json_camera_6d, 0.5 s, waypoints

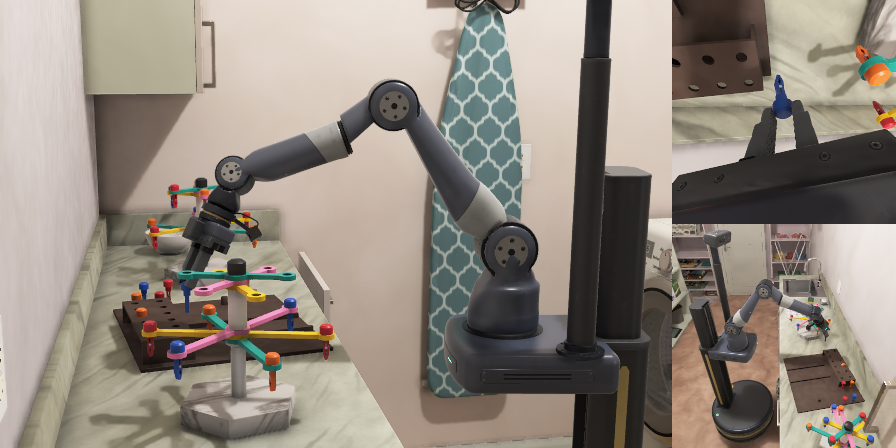R -287 109 1797, -40 91 -11, 58 16 -80, 21. Base. Camera 633, 0 -98 -19
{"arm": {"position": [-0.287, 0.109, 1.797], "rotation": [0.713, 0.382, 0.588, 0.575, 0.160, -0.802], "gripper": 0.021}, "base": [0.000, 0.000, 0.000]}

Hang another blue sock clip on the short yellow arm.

{"arm": {"position": [-0.213, 0.007, 1.636], "rotation": [0.524, 0.344, 0.779, 0.801, 0.111, -0.588], "gripper": 0.000}, "base": [0.000, 0.000, 0.000]}
